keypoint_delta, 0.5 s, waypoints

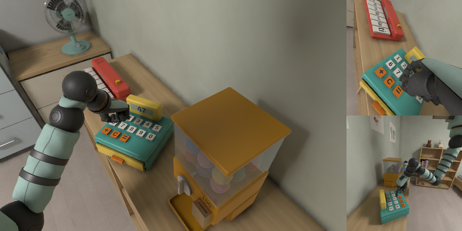R -202 537 484, 2 98 -19, 27 18 95, 0, tips 33 78 94, 27 111 121, 5 40 64, -11 38 59, -27 36 55. Camera 686, -2 70 71, 100 2 0

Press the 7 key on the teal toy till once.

R520444447515505518517501519t500500500i500499500m500500501r500500500l500500500
